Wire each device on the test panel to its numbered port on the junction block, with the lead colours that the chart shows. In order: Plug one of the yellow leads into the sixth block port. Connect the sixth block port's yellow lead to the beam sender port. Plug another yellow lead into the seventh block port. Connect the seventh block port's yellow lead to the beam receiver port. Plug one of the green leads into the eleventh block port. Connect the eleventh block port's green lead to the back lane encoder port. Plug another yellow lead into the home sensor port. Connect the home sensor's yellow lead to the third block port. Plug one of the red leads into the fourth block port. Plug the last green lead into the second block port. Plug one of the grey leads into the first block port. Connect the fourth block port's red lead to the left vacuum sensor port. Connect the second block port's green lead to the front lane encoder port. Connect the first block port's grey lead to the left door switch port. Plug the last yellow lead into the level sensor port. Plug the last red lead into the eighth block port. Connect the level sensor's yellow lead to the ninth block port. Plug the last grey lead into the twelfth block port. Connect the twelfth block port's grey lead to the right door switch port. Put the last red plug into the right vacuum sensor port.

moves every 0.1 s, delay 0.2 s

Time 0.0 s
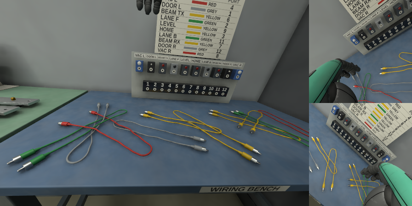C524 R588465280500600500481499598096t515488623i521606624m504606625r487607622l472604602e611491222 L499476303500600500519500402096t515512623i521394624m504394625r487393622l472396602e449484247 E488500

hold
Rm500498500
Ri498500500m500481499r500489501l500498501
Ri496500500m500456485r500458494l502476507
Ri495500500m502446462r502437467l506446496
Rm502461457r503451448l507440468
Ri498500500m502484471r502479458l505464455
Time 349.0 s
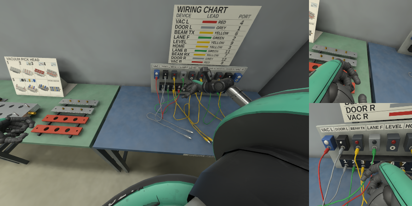C546 R543600368433574501508506600046t514505621i515588622m506544574r490541566l478539560e608575265 L380593299574566516525495403011t518472606i517435608m506457574r490460566l479461560e383559191 E472545

R511507483501473498500
R511507483501472499500
R511506483501472499500
R511506482502472499500
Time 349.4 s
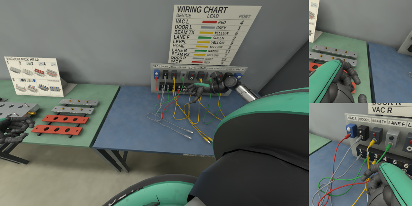C546 R549603360440576477470505595046t514505621i515588622m506544574r490541566l478539560e609574268 L380593299574566516525495403011t518472606i517435608m506457574r490460566l479461560e383559191 E472545

R511507482502473498500
R512507482502473498500
R511506483502473499500e502489517
R511506483502473499500
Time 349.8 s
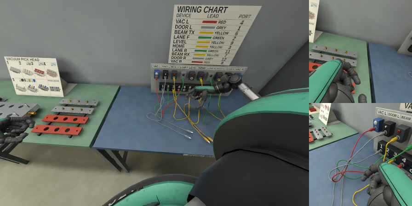C546 R554606352455579458436504576046t514505621i515588622m506544574r490541566l478539560e608572273 L380593299574566516525495403011t518472606i517435608m506457574r490460566l479461560e383559191 E472545

R511507482502473499500
R511507481502473499500
R510507481502473500500
R510507482502473500500
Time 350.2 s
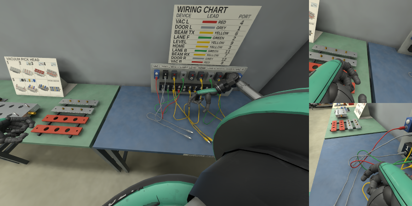C546 R560609344475581447411503546046t514505621i515588622m506544574r490541566l478539560e609568279 L380593299574566516525495403011t518472606i517435608m506457574r490460566l479461560e383559191 E472545

R510508483502473500500
R509510484502473500500e500489513
R508512484501473501500e501483516
R507514486500473501500e499482518
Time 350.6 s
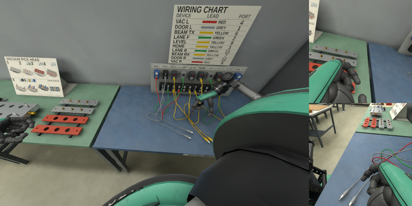C546 R565613336497583444400502509046t514505621i515588622m506544574r490541566l478539560e608565285 L380593299574566516525495403011t518472606i517435608m506457574r490460566l479461560e383559191 E472545

R506517488500473501500e496486519
R505520489500474501500e494492517
R505522490500476500500e492500514
R505524490499481500500e491509508
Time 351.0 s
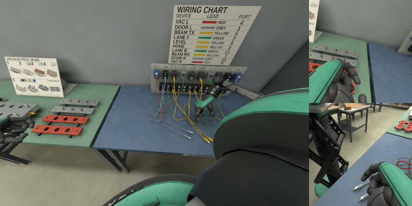C546 R568620330517583447405501470046t514505621i515588622m506544574r490541566l478539560e607559292 L379593299574566516525495403011t518472606i517435608m506457574r490460566l479461560e383559191 E472545

R504527491499485500500
R504531491500490500500
R503529493500495500500
R502517496500498500500
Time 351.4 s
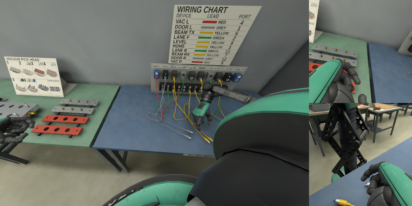C546 R571631327531583453416500446046t514505621i515588622m506544574r490541566l478539560e603564294 L380593299574566516525495403011t518472606i517435608m506457574r490460566l479461560e383559191 E472545

hold
R500500500
R500500500
R499501497
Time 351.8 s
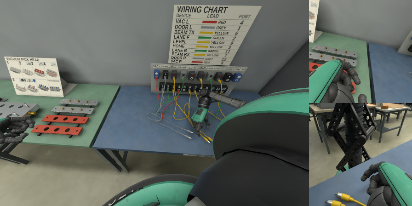C546 R572637325532583454418500443046t514505621i515588622m506544574r490541566l478539560e602567294 L380593299574566516525495403011t518472606i517435608m506457574r490460566l479461560e383559191 E472545

R494506487
R490512480
R491515483500499500500
R496515490
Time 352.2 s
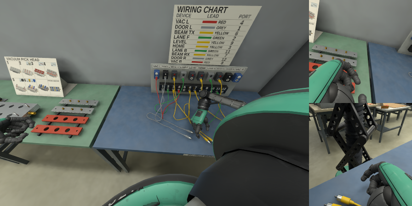C546 R569640321532583454418500443046t514505621i515588622m506544574r490541566l478539560e603567292 L380593299574566516525495403011t518472606i517435608m506457574r490460566l479461560e383559191 E472545

R503513496
R509510498
R514505499
R517501499
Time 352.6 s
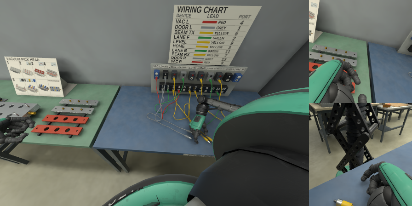C546 R570645318532583454418500443046t514505621i515588622m506544574r490541566l478539560e603569291 L380593299574566516525495403011t518472606i517435608m506457574r490460566l479461560e383559191 E472545

R516499500
R513499499
R507500500
hold
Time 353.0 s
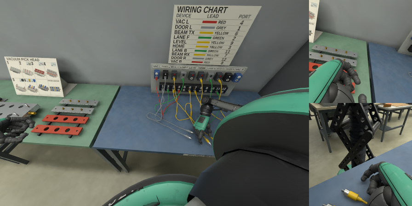C546 R576645318532583454418500443046t514505621i515588622m506544574r490541566l478539560e604566291 L380593299574566516525495403011t518472606i517435608m506457574r490460566l479461560e383559191 E472545

R500500500
Rt501503497i500496494
Rt502508490i501491486
Rt502512486i501489487
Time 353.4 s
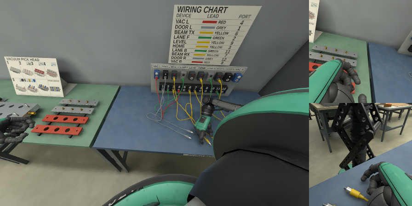C546 R577645318532583454418500442044t514506620i515586621m506544574r490541566l478539560e605566290 L380593299574566516525495403011t518472606i517435608m506457574r490460566l479461560e383559191 E472545

Rt501511489i501490492
R499500500t501510495i501490498
Rt501510499i500495500
Rt501508500i501495500
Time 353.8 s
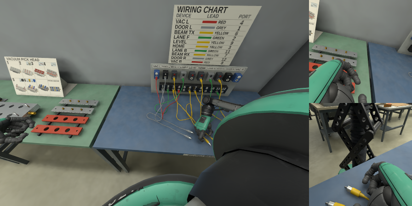C546 R577645318532583454418500442023t516520607i517572608m506544574r490541566l478539560e604566290 L380593299574566516525495403011t518472606i517435608m506457574r490460566l479461560e383559191 E472545

Rt500499499i500499499
Rt500499498i501493497m500500498r500500498l501500499
Rt500498500i500497500m500500499r500499500l501500500
Rt500502500m500500501
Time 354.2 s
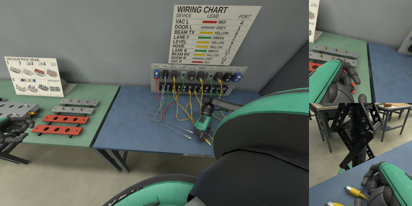C546 R577645318532583454418500442016t517525606i517567607m506544574r490541566l479539559e604566290 L380593299574566516525495403011t518472606i517435608m506457574r490460566l479461560e383559191 E472545

Ri500499500m500500501r500500501
Rt501509498i502492497m500500498r500501498l500501498
Rt501502500i500501500m500500501r500501500l500501500
Rm500500501r500500501l500500501
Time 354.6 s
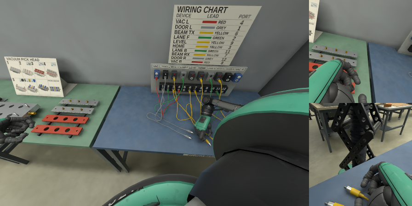C546 R577645318532583454418500442010t517528606i518563606m506543573r490540565l479539559e604566290 L380593299574566516525495403011t518472606i517435608m506457574r490460566l479461560e383559191 E472545

Ri499504502
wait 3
R499500501
hold
hold
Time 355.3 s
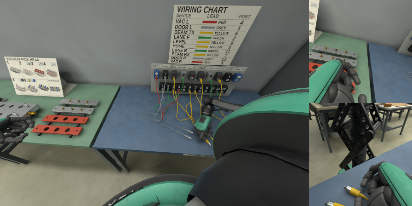C546 R577645318532583454418500442011t518528606i518565608m506543574r490540566l479539560e604567290 L380593299574566516525495403011t518472606i517435608m506457574r490460566l479461560e383559191 E472545

R500500500
R500501499
R501503499
R502505497
R502507496
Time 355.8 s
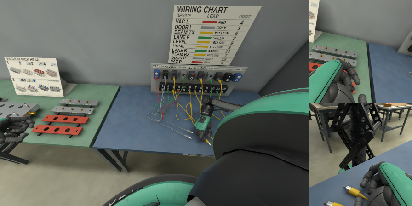C546 R576646318532583454418500442011t518528606i518565608m506543574r490540566l479539560e604567290 L380593299574566516525495403011t518472606i517435608m506457574r490460566l479461560e383559191 E472545

R503508496
R503507496
R501504497
hold
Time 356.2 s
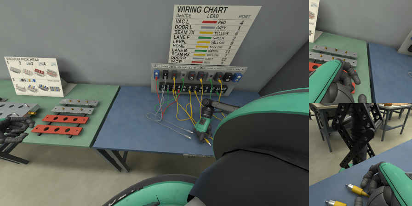C546 R578649317532583454418500443011t518528606i518565608m506543574r490540566l479539560e604568290 L380593299574566516525495403011t518472606i517435608m506457574r490460566l479461560e383559191 E472545

hold
R500500500t499504500i500496500
Rt500505500i501495500
Ri501495500
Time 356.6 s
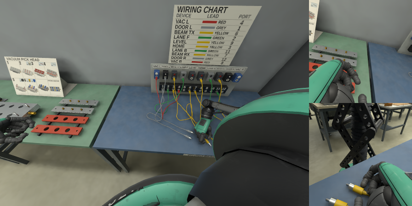C546 R578649316532583454418500442010t518529606i518564608m506543574r490540566l479539560e604568290 L380593299574566516525495403011t518472606i517435608m506457574r490460566l479461560e383559191 E472545

Ri500495500
Ri500495500
R500500500i500499500
Rt500504498i501494497m500500499r500500499l500500499
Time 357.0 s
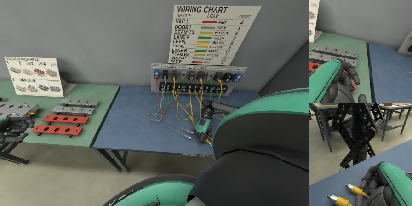C546 R578649316532583454418500442003t518533606i518559608m506543574r490540566l479539560e604568290 L380593299574566516525495403011t518472606i517435608m506457574r490460566l479461560e383559191 E472545

Rt501512494i503488492m500500497r500500497l500500497
Rt502518490i504482488l501500497
Ri502482488m500500497r500500497
Rt502518490m500500497r500500497l501501497
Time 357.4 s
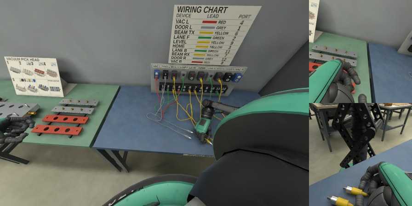C546 R578650316532583454418500442002t518534606i522557608m506543572r490540564l479539557e604568290 L380593299574566516525495403011t518472606i517435608m506457574r490460566l479461560e383559191 E472545

Rm500500497
Ri503481488m500500497r500500497l500500498
Rt503518489m500500497r500501497l500500498
R500499500
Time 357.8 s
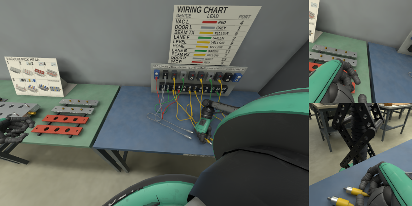C546 R578649316532583454418500442001t517534606i519557609m506544568r490540561l479540555e604568290 L380593299574566516525495403011t518472606i517435608m506457574r490460566l479461560e383559191 E472545

R500496500t503519489i504481487m500500497r500501497l500501498
R500491500
R500484500
R500478500m500501498r500501499l500501499
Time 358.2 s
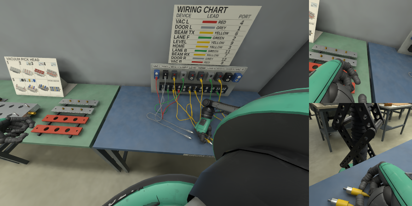C546 R577648316532583454418500442001t517534606i518557609m506544565r490541557l479541552e605567290 L380593299574566516525495403011t518472606i517435608m506457574r490460566l479461560e383559191 E472545

R500473500
R500473501
R500483500m500501500r499501499
hold
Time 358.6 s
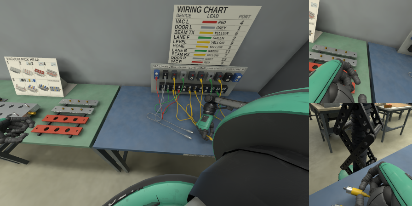C546 R578638316532583455418500442002t517534606i518557609m506545563r490542556l478542551e609558290 L380593299574566516525495403011t518472606i517435608m506457574r490460566l479461560e383559191 E472545

hold
hold
hold
R500500500e500507495
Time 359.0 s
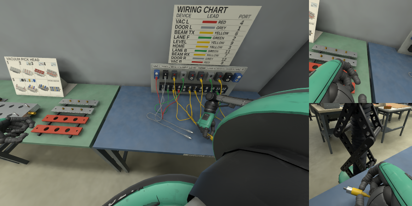C546 R577636316532583454418500443002t517534606i518557609m506545563r490543556l478542551e609557290 L380593299574566516525495403011t518472606i517435608m506457574r490460566l479461560e383559191 E472545

Re499516489
Re497523486
Re495525485
Rt503517491i504483489e494522487
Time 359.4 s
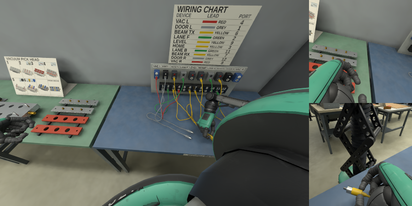C546 R578636316532583454418500443002t517534606i518557609m506545563r490543556l478542551e608562287 L380593299574566516525495403011t518472606i517435608m506457574r490460566l479461560e383559191 E472545

Rt502512494i503487492m500500499r500501499l500500499
Rt501509496i502489494
R500500500
hold
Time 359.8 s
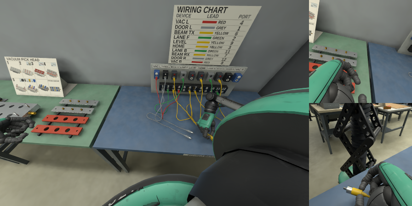C546 R578636316532583454418500443002t517534607i518557609m506545562r490543555l478542550e607568284 L379593299574566516525495403011t518472606i517435608m506457574r490460566l479461560e383559191 E472545

Rt502510495
hold
hold
R500495507500511500500e504491501
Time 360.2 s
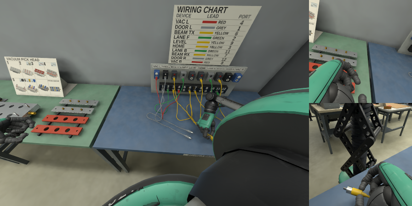C546 R578636316532583454418500443002t517534607i518557609m506545562r490543555l478542550e607568284 L380593299574566516525495403011t518472606i517435608m506457574r490460566l479461560e383559191 E472545

R499490514501523500500e508482503
R500488518501528500500t502511494i503489492m500500501r500500501l501500501e510479500
R499489517501528499500t502513493i503487491e508488496
R499489516500528499500t502514493i502486491
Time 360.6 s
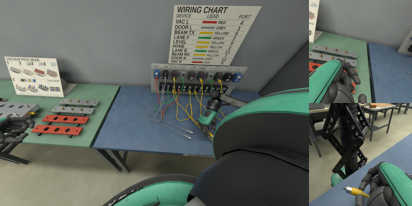C546 R577633321520583448406501465002t517534607i520557609m506545562r490543555l478542550e609563285 L380593299574566516525495403011t518472606i517435608m506457574r490460566l479461560e383559191 E472545

R499489516500528500500t502515492
R499489516501528500500t503517490i504484489
R499489515501527499500t503518489i504483488
R499489515500527499500t503517490i504484489r500500499
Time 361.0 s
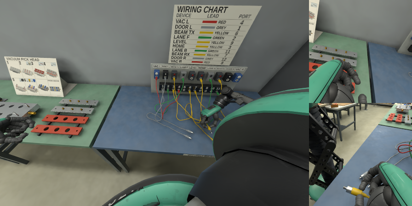C546 R575628328498583445400501505002t517534607i518557609m506545563r490543556l478542551e612563279 L380593299574566516525495403011t518472606i517435608m506457574r490460566l479461560e383559191 E472545

R499489515500527499500t502515492i503486491
R499489515500528499500t501511494i502489493m500500499l500500499
R499489515500528499500t501510495i502490494
R499489514500528499500
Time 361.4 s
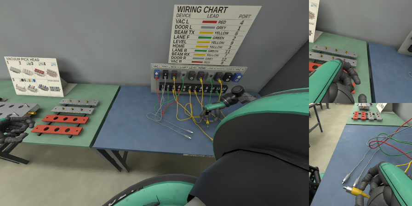C546 R574624334478583450410502544002t517534607i518557609m506545563r490543556l478542551e613565270 L380593299574566516525495403011t518472606i517435608m506457574r490460566l479461560e383559191 E472545

R499489514500527499500t502511494i502489493
R498489514500527499500t502513493i503488492m500500501l500500501
R498489514500527499500t501510495i502490494
R498490514500528499500
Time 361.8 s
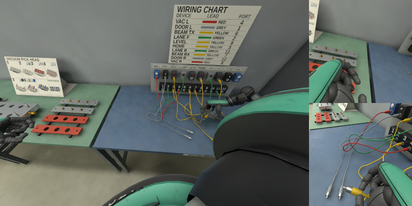C546 R573619341461584462434504575002t517534607i518557609m506545562r490543555l478542550e613568261 L380593299574566516525495403011t518472606i517435608m506457574r490460566l479461560e383559191 E472545

R498489514500528500500t502512494i503488493
R497489514500528500500t502514492i503487491e495507480
R497489514499528499500t502515491i501485490e494507482
R497490514499528499500t503516490i499484489e494507485
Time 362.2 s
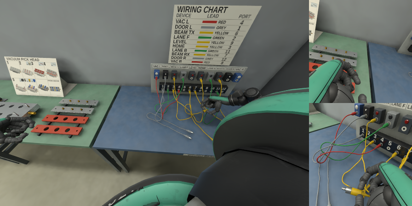C546 R572614348449584480469504595002t517534607i523557610m506545563r490543555l478542551e611570252 L380593299574566516525495403011t518472606i517435608m506457574r490460566l479461560e383559191 E472545

R497489514499528499500t504518489i503482488e494506488
R497490514499528499500t503520488i504481487
R496489514500528499500
R496489514500528500500
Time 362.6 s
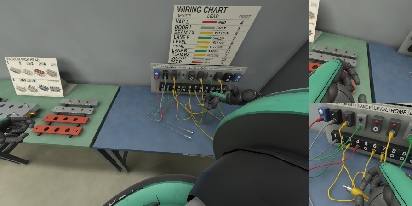C546 R570610355446584500509506599002t517534607i518557609m506545563r490543555l478542551e609573247 L379593299574566516525495403011t518472606i517435608m506457574r490460566l479461560e383559191 E472545

R496488515500528500500
R496489515499528500500
R496489515499529499500
R496489515499529499500
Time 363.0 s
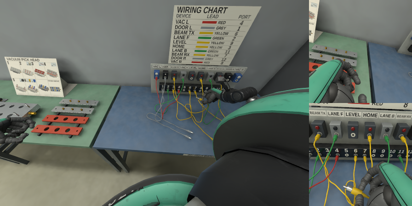C546 R568605361450584520546506588002t517534607i519557610m506545563r490543555l478542551e607577249 L380593299574566516525495403011t518472606i517435608m506457574r490460566l479461560e383559191 E472545

R495488515500528499500
R495488515500528500500
R495488515499528500500e494505541
R495488515499528500500e494500546
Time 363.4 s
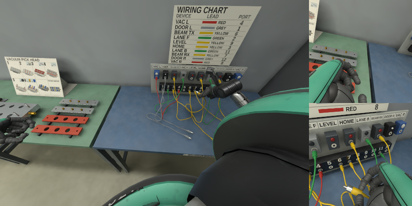C546 R567600368461584538578507563002t517534607i519557610m506545563r490543555l478542551e602583260 L380593299574566516525495403011t518472606i517435608m506457574r490460566l479461560e383559191 E472545

R495489515499528500500
R495493516500528500500
R494498516500528500500
R494503517499526500500
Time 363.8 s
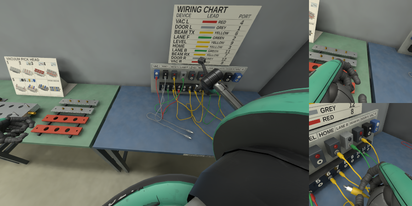C546 R566596375479584550596508527002t517534607i519557610m506545563r490543555l478542551e598583278 L380593299574566516525495403011t518472606i517435608m506457574r490460566l479461560e383559191 E472545

R495507519499522500500
R497511522500515500500
R500513525500508500500
R502514527500503500500e487497516
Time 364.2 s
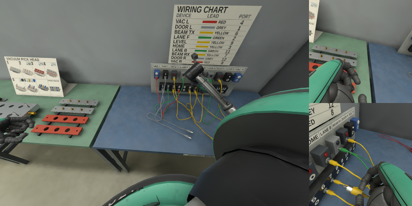C546 R565599383495584553600508495002t517534607i519557610m506545563r490543555l478542551e587584293 L380593299574566516525495403011t518472606i517435608m506457574r490460566l479461560e383559191 E472545

R502513526e490496514
R501508517
hold
Rt503518489i504483488l501500500
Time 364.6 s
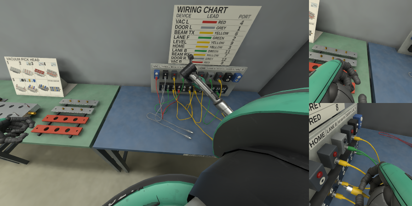C546 R565604393497585553599508492002t517534607i519557610m506545563r490543555l478542551e582584299 L380593299574566516525495403011t518472606i517435608m506457574r490460566l479461560e383559191 E472545

Rt502513492i502487491m500500499l501500499
Rt502510495i502490494
hold
hold
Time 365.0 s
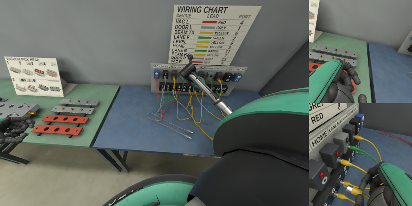C546 R565604393497584553599509493002t517534607i520557609m506545562r490543555l478542550e583584299 L380593299574566516525495403011t518472606i517435608m506457574r490460566l479461560e383559191 E472545

hold
R501501508497501501500
R502502516494501501500
R502502521492501501500
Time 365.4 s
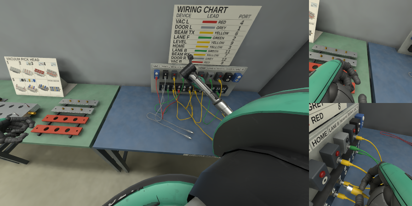C546 R565604394497585552599509492002t517534607i518557609m506545562r490543555l478542550e582583300 L380593299574566516525495403011t518472606i517435608m506457574r490460566l479461560e383559191 E472545

R502502519492501501500t502512494i503489493m500500501l500500501
R502501515t502514492i503487491
R501500510t502516491i501485490
R501499507t502516490i499484489
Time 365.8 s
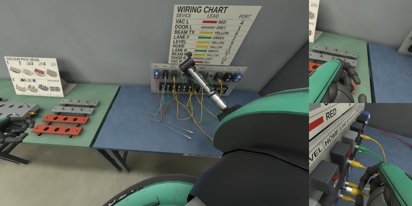C546 R566606402496590543599509490002t518534607i522557610m506545563r490543555l478542551e575580307 L380593299574566516525495403011t518472606i517435608m506457574r490460566l479461560e383559191 E472545

R501499506500500500500
R501500505t502515492i502486491
R500500505t502511494i501489493m500500499
hold
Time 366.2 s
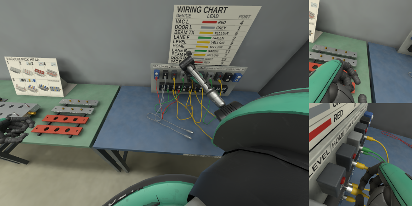C546 R566606405496590543599509490002t517534607i520557610m506545563r490543555l478542551e574579309 L380593299574566516525495403011t518472606i517435608m506457574r490460566l479461560e383559191 E472545

Rt502512494
Rt502514492i500486491
Rt503515491i501485490m500500501
R499499501t503518489i501482487
